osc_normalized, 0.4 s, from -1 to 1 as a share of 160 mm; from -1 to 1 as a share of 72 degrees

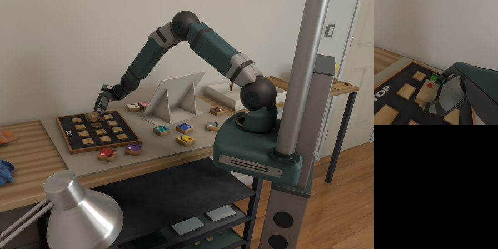R 746 -127 76, 31 30 -90, 74 -67 4, 32, tips 15 14 124, 15 79 126, 7 44 63. Base. Camera -82 1109 708, 29 -86 -41, -93 -35 8

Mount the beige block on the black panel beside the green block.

[0.005, -0.001, -0.013, 0.005, -0.005, -0.008, 0.63, 0.000, 0.000, 0.000, 0.000, 0.000, 0.000, 0.000, 0.000, 0.000, 0.000, 0.000, 0.000]
